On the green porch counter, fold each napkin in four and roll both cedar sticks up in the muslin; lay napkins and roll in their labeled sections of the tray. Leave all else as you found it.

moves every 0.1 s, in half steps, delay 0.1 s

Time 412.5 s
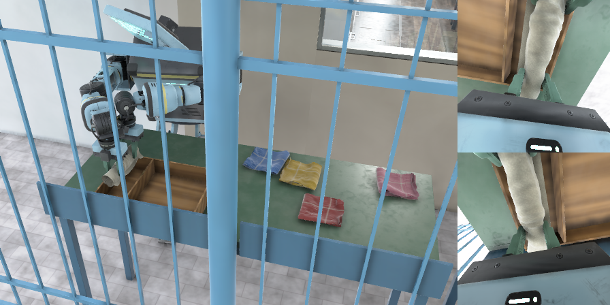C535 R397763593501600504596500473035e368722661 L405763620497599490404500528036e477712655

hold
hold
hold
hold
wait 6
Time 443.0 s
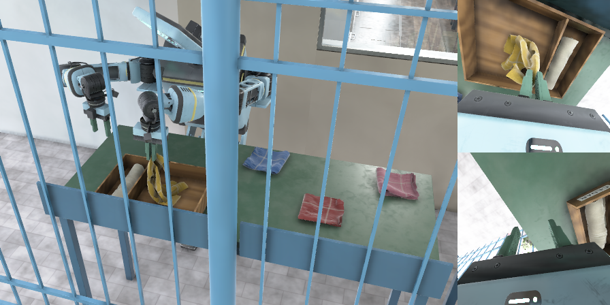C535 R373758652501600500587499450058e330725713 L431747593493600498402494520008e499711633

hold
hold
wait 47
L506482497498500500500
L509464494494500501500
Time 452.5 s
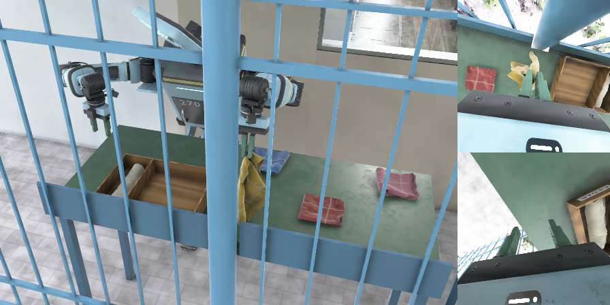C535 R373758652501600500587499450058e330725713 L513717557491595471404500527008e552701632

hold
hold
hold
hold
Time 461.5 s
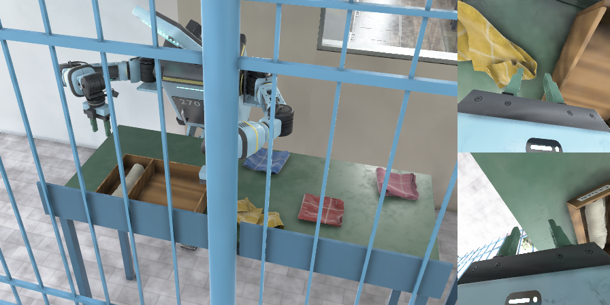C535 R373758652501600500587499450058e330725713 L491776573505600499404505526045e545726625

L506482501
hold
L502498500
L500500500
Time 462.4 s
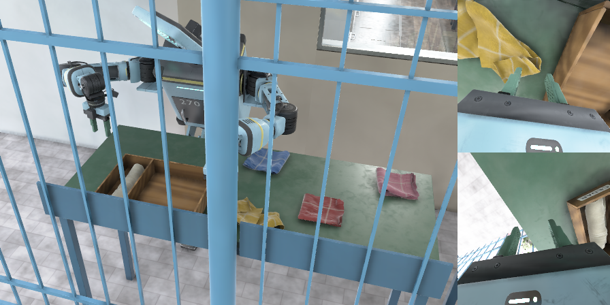C535 R373758652501600500587499450058e330725713 L495772574503600500404503526048e548724626

L564478506500500502505
L566478506501500504500
L572492507502500502503
L578490506500500502500
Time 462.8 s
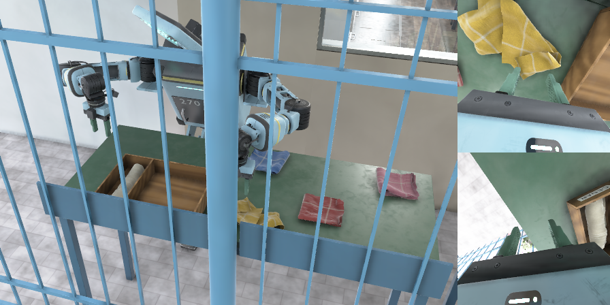C535 R373758652501600500587499450058e330724713 L509768575501600500404500526056e560722630

L584496507500500502503
L590500508
L594504507
L596506507e556502536
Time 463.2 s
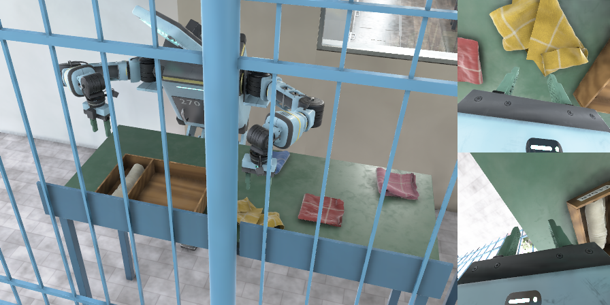C535 R373758652501600500587499450058e330724713 L527767577499600500404499527059e573724636

L596506507500500498505e554500536
L592506506
L586508507
L580508504
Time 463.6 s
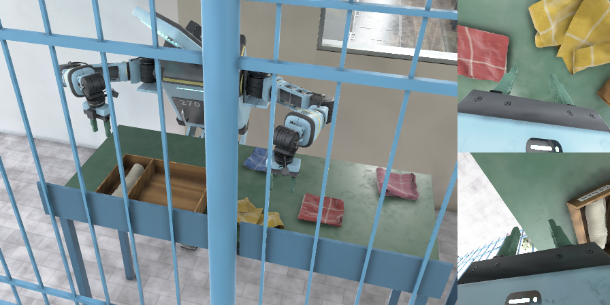C535 R373758652501600500587499450058e330725713 L548769579500600500404500527064e585725644

L573514503500500500504
L565524502500500498500
L557530503
L553536504
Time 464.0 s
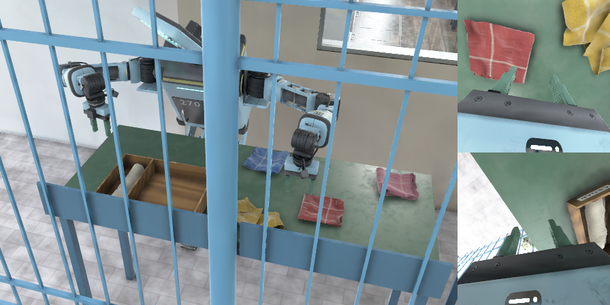C535 R373758652501600500587499450058e330725713 L563773580500600500404500527068e591727650

L549534502500498498500
L529522502
hold
hold
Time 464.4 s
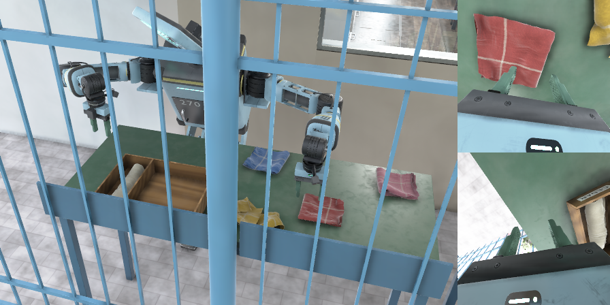C535 R373758652501600500587499450058e330725713 L571779580501600500403501526068e594729653

hold
L502510498500500500497
L504522497500500500494
L504530499
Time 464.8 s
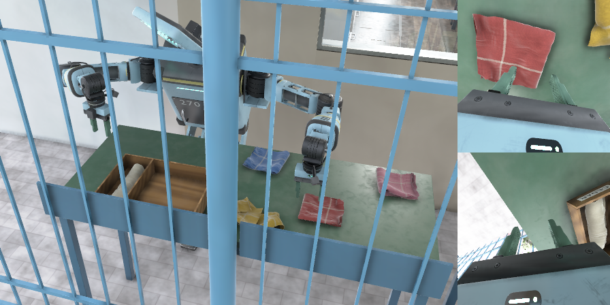C535 R373758652501600500587499450058e330725713 L571780580501600500403501526063e594729653

L504532499500500498500e500504498
L502530500
L500526500
L500516500
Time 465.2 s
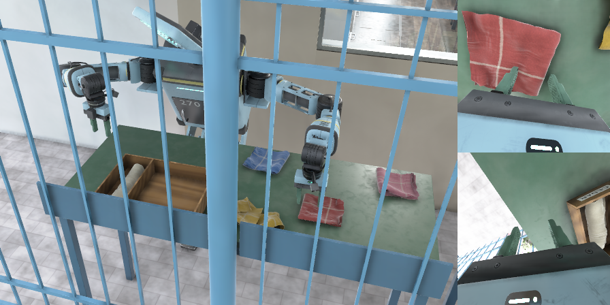C535 R373758652501600500587499450058e330725713 L572787580502600500403502526062e594731653

hold
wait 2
L500502500
L500506500
L500508500
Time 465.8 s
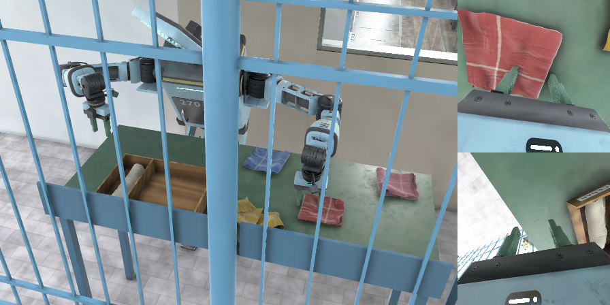C535 R373758652501600500587499450058e330725713 L572788580502600500403502526062e594731653

L500508500
L500508500
L500508500
L500510500
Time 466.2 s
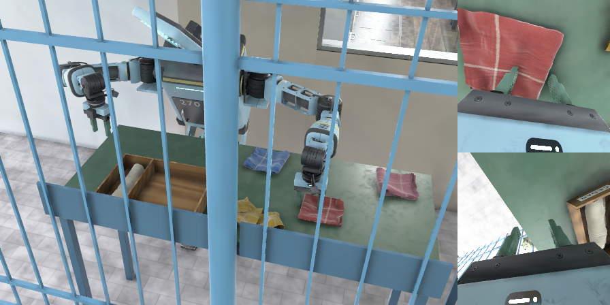C535 R373758652501600500587499450058e330725713 L572789580502600499403502526062e594732653

hold
L500508502
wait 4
L502508500502502502496
L504508499
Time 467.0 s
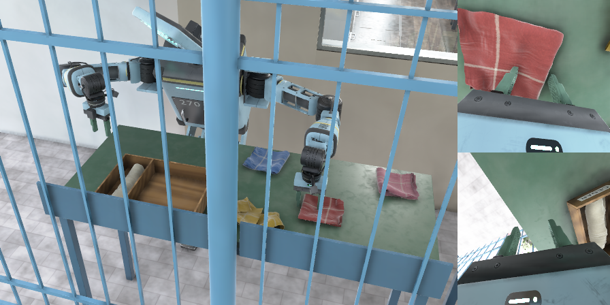C535 R373758652501600500587499450058e330725713 L572789580502600499403502526062e595732653

L504508499502500502495
L504508499
L504508499500500502494
L506508499
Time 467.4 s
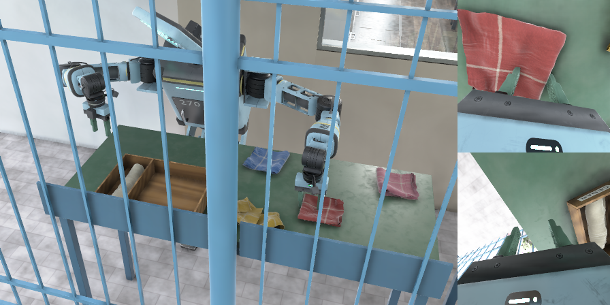C535 R373758652501600500587499450058e330725713 L572789580502600500404502526049e594732653

L504508501502500502496
L506508499
L506508499500500500496
L506508499500500500500
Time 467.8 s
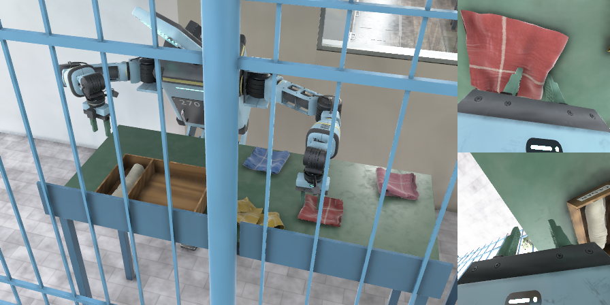C535 R373758652501600500587499450058e330725713 L573789579502600500403502526041e594732653

L506508501502500502496
L506508501
L506508499500500500496
L506510499500500500500
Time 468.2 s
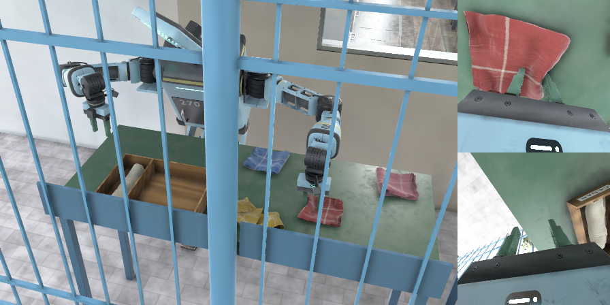C535 R373758652501600500587499450058e330725713 L574789579502600500403502526033e594732653

L506508501502500500496
L506508499
L506510499502500502496
L506508501
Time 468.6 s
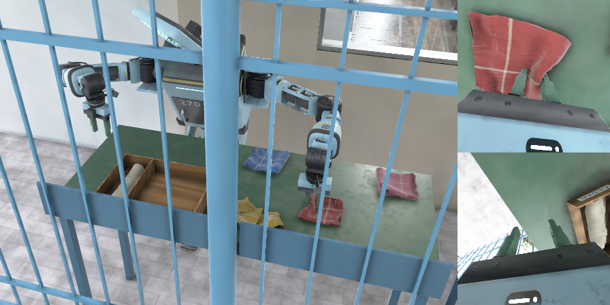C535 R373758652501600500587499450058e330725713 L575789579502600500403502526025e594732653

L506508501500500500495
L508508499
L506510499500500500496
L506510499
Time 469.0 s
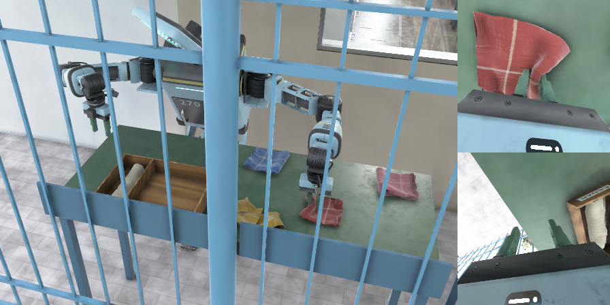C535 R373758652501600500587499450058e330725713 L576789579502600499403502526017e594732653

L506508501502500500496
L508508499
L508510499502500500493
L510510498500500500493
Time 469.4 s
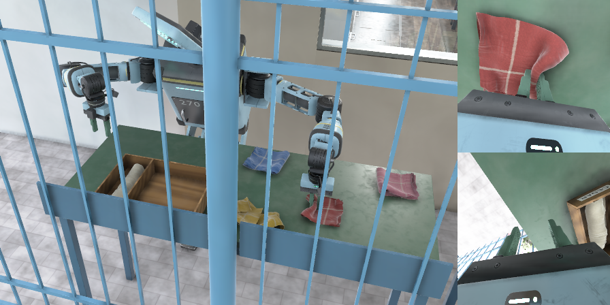C535 R373758652501600500587499450058e330725713 L577789578502600500403502526011e594732653

L510510498500500500495
L508508501502500500495
L504508501502500500495
hold
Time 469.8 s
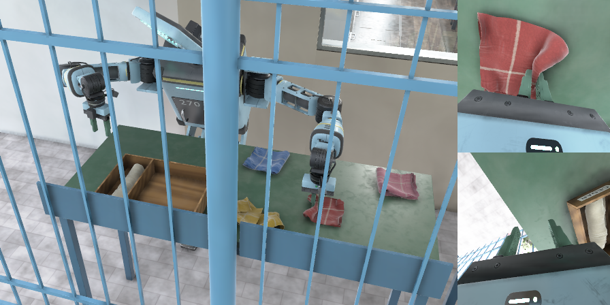C535 R373758652501600500587499450058e330725713 L578789578502600500404502526010e594732653

L504510501
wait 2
L502492500
L502482502
L500470502
L500462502
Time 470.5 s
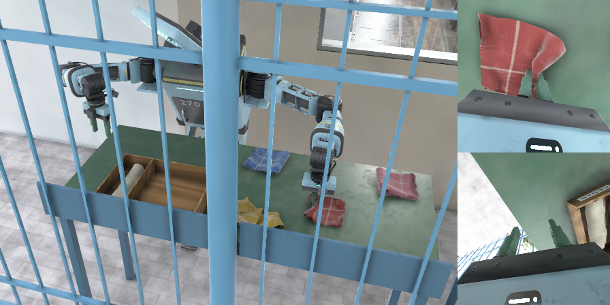C535 R373758652501600500587499450058e330725713 L578787578502600500403502526010e594732653

L496456501
L494456501
L490456502
L488460500
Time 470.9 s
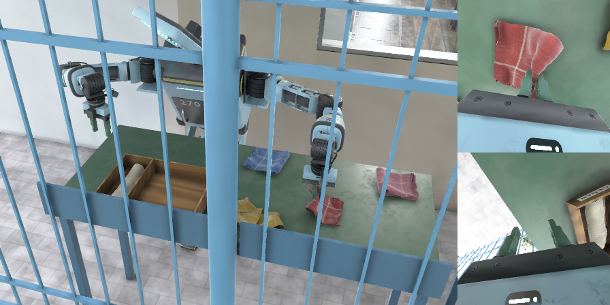C535 R373758652501600500587499450058e330725713 L578779579502600500403502526010e594730653

L488466500
L490472502
L494482501
hold
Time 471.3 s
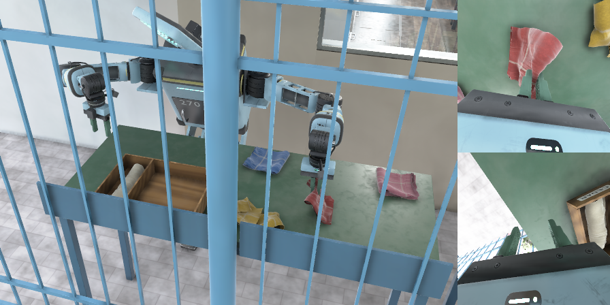C535 R373758652501600500587499450058e330725713 L576771579502600500404502526010e594728652

hold
hold
L486486502
L472470502500502502500
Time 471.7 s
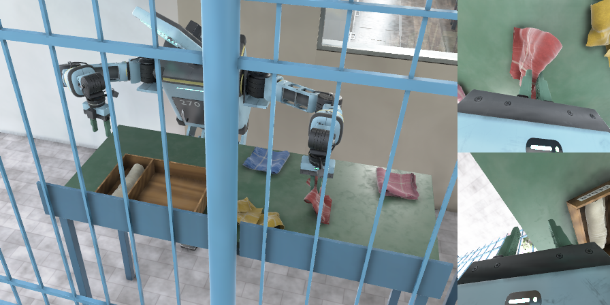C535 R373758652501600500587499450058e330725713 L575770579502600500403502526010e593727652

L466462503
L466464503
L464464504e489482492
L460464504500500502500e486480488
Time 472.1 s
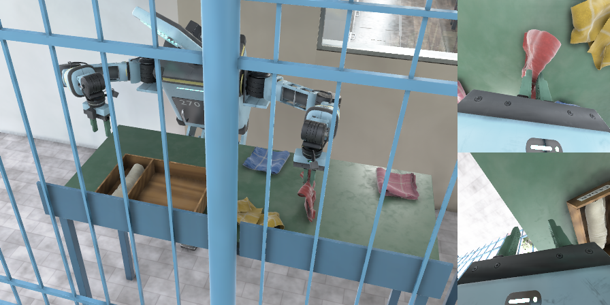C535 R373758652501600500587499450058e330725713 L568762579501600500404501527010e592725650

L458468505
L458472505
L452472502
L448476502500500502500
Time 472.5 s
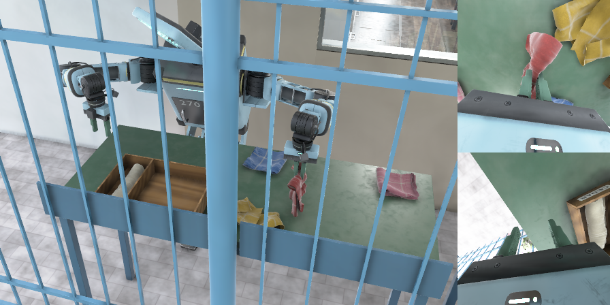C535 R373758652501600500587499450058e330725713 L559755580500600500404500527009e589722648

L444476503498500502500
L442474503
L438474504498500500500
L434476502498500500500e473484482
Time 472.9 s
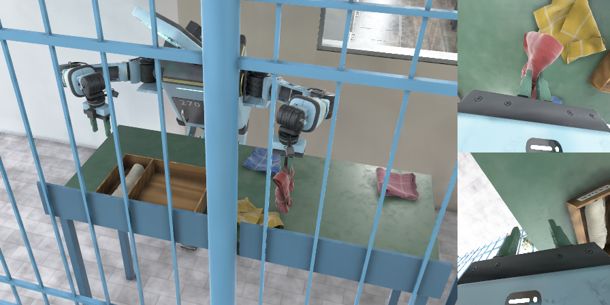C535 R373758652501600500587499450058e330725713 L547750581500600499404500527009e584720644

L428476503496500501500e471480482
L426478504
L426482504498500502500
L423484502498500502500
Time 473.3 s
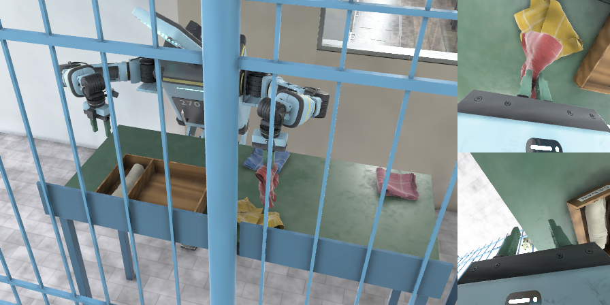C535 R373758652501600500587499450058e330725713 L531745581500600497404500527009e578717640

L424490504
L424494504498500500500
L424498504e456490481
L422500504e453488481
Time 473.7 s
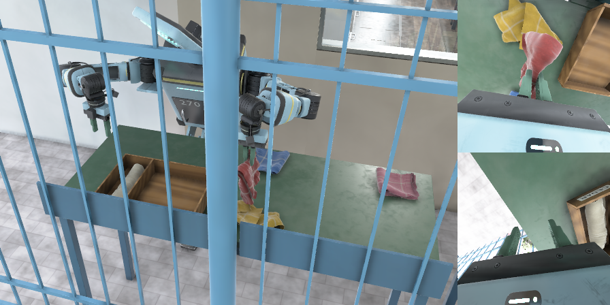C535 R373758652501600500587499450058e330725713 L514743582499600496404500527009e568715635

L422500506e451486483
L422500506e447492482
L424500506e447496484
L428500505e447496486
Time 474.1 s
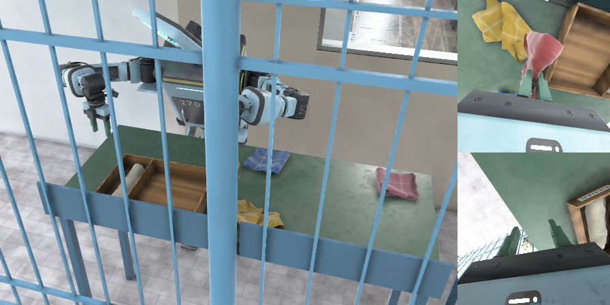C535 R373758652501600500587499450058e330725713 L497742583499600496404500527009e557712630

L432500505e450496490
L436500504e450494492
L442500505
L446502506
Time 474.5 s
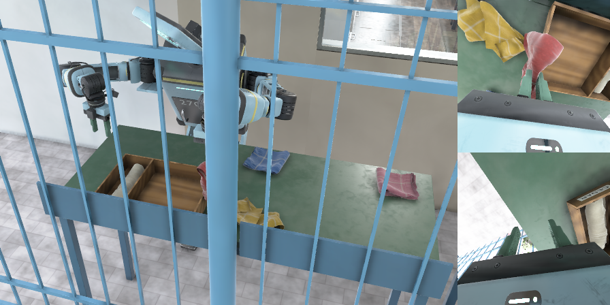C535 R373758652501600500587499450058e330725713 L483743584499600496404500527009e546711628

L450512506
L454526505502500500500
L460538506504500499500
L468546505504500499500
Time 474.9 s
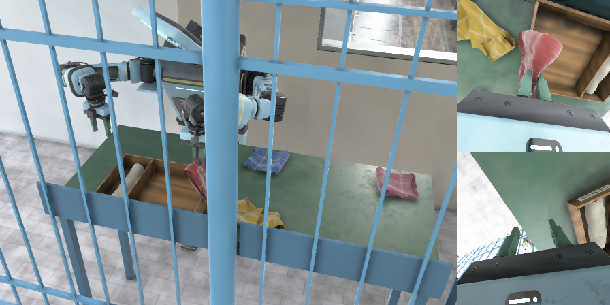C535 R373758652501600500587499450058e330725713 L473746585499600497404500527009e537712626

L477546506504500499500
L483544505
L486544504502500500500e493516497
L488542504502500500500
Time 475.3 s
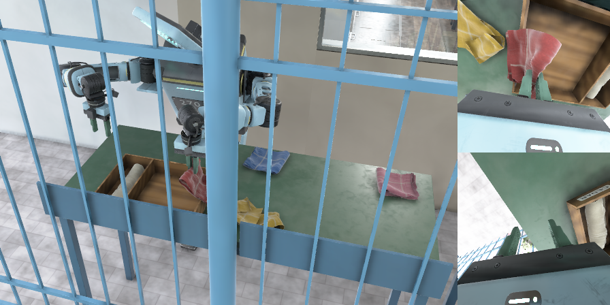C535 R373758652501600500587499450058e330725713 L468756586500600499404500527009e533717625

L494526503502500500500
hold
hold
hold
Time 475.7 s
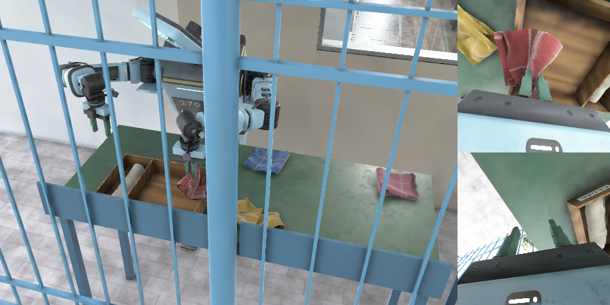C535 R373758652501600500587499450058e330725713 L466761586500600500404500527009e532719625

hold
hold
hold
hold
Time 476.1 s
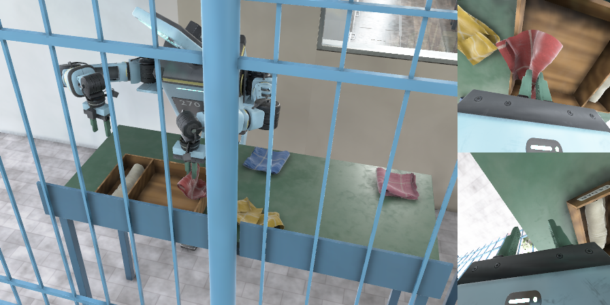C535 R373758652501600500587499450058e330725713 L467761586500600500404500527009e532719625

hold
hold
hold
hold
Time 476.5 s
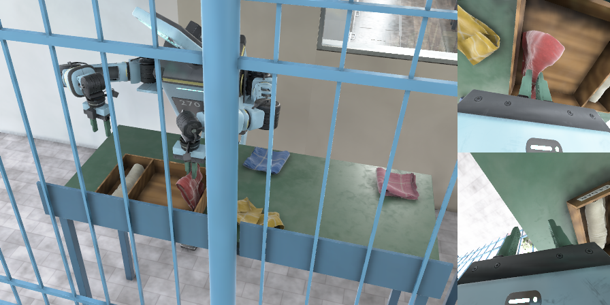C535 R373758652501600500587499450058e330725713 L467761586500600500404500527009e532719625

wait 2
L494508501
L486518504500500498500
L483522505
L483522505500500498500
L483524505500500498500
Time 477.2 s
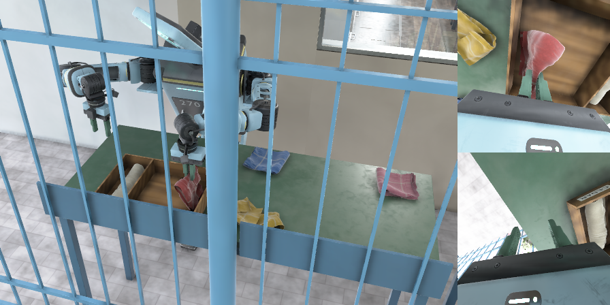C535 R373758652501600500587499450058e330725713 L464764587501600500404501526009e530720624

L481524507
L479526507498500498500
L475528508
L473528508500500498500
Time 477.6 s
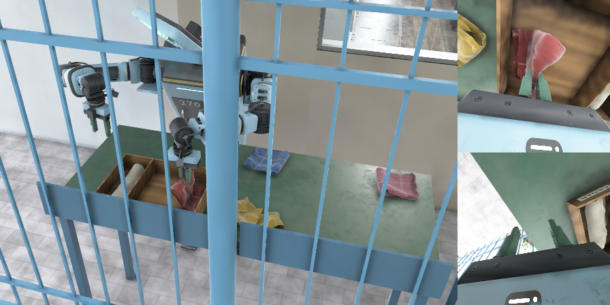C535 R373758652501600500587499450058e330725713 L460769588502600499404502526009e526723624

L473528506500500498500
L473528508500500498500
L473528508500500498500
L473526508e472508502
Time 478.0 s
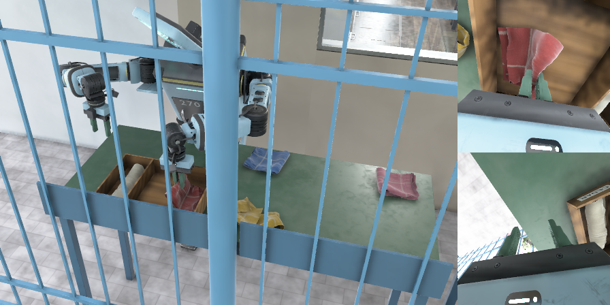C535 R373758652501600500587499450058e330725713 L454775590504600499404504526009e521726624

L471526509e474508504
L475524508e472508502
L475522508
L479520505
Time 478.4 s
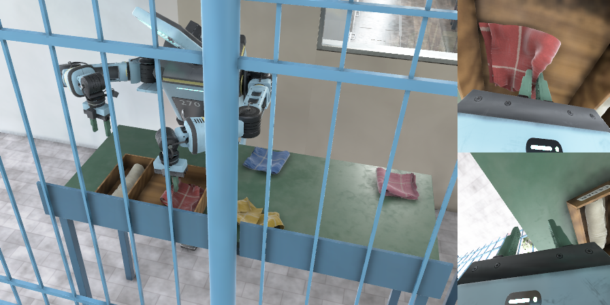C535 R373758652501600500587499450058e330725713 L448781591505600499404505526009e515728625

L479520507
L481518507
L483516505
L490510502
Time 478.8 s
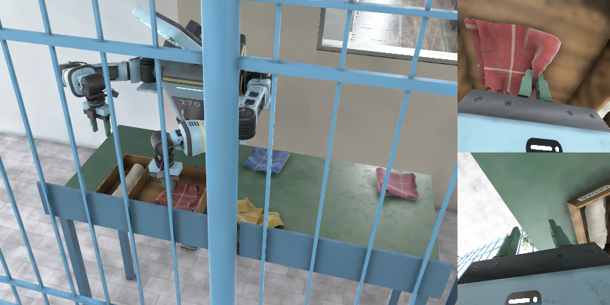C535 R373758652501600500587499450058e330725713 L444785593505600499404505527009e511730626

L496502501
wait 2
L500500500
L500502500
hold
